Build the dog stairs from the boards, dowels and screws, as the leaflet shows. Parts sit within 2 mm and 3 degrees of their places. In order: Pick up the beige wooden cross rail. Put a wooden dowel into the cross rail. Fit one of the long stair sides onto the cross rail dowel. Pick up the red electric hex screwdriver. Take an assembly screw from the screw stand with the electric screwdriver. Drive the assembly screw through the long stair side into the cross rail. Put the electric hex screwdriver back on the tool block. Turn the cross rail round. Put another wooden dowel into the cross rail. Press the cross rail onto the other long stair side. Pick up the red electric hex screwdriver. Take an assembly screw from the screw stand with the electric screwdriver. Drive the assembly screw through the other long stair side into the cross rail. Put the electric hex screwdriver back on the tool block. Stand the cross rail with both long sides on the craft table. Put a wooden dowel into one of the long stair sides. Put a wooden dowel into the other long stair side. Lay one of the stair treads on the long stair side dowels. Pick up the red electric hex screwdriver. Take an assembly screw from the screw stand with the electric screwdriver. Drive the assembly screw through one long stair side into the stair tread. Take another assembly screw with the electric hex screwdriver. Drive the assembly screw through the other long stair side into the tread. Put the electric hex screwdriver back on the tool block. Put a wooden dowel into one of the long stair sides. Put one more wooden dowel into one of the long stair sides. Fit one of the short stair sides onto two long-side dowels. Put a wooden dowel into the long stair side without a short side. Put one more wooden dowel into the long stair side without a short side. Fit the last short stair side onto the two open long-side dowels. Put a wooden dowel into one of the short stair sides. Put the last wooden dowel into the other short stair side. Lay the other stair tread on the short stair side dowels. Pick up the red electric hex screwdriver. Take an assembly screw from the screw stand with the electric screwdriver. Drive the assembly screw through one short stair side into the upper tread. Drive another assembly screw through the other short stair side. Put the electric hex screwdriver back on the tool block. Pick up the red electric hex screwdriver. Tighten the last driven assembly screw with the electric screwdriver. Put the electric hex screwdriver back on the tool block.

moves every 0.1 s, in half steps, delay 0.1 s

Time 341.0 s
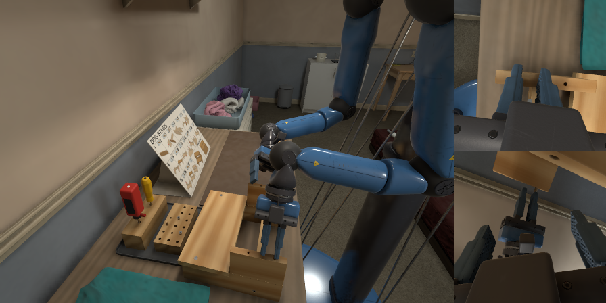C531 R531612383486530406587550503094e613581464 L526623335484586451405500530020e613576351

L497472493
L497450495
L503462501
hold
hold
